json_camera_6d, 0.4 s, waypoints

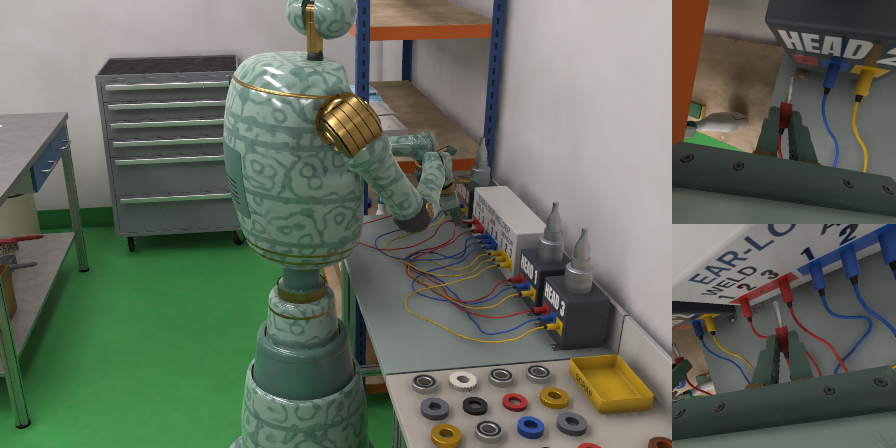R 347 -15 2118, 36 67 65, 6 67 -74, 12. L 317 -99 2326, 29 64 71, 17 69 -70, 12. Base. Camera 908, 0 -92 -39
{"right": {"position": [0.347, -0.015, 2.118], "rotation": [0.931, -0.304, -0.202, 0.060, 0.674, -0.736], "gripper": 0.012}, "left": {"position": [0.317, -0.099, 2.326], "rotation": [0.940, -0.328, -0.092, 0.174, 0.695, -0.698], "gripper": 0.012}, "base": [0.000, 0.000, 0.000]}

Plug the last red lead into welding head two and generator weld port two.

{"right": {"position": [0.357, -0.021, 2.145], "rotation": [0.936, -0.322, -0.140, 0.133, 0.695, -0.707], "gripper": 0.000}, "left": {"position": [0.329, -0.096, 2.329], "rotation": [0.940, -0.302, -0.157, 0.111, 0.708, -0.697], "gripper": 0.000}, "base": [0.000, 0.000, 0.000]}
